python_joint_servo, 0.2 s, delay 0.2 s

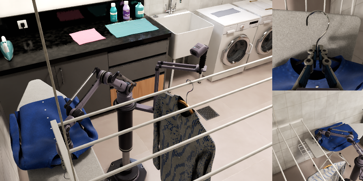R joints 9 45 103 2 78 -56, 644 -97 965, 21 0 -98, 71 -69 16, 3. Camera 1328 503 2113, -75 -24 -61, -31 95 1
arm.servo_j([0.160, 0.785, 1.796, 0.030, 1.359, -0.971])
arm.gripper.move(0.003)

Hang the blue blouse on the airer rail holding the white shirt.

arm.servo_j([0.196, 0.504, 1.796, 0.125, 1.095, -0.998])
arm.gripper.move(0.000)
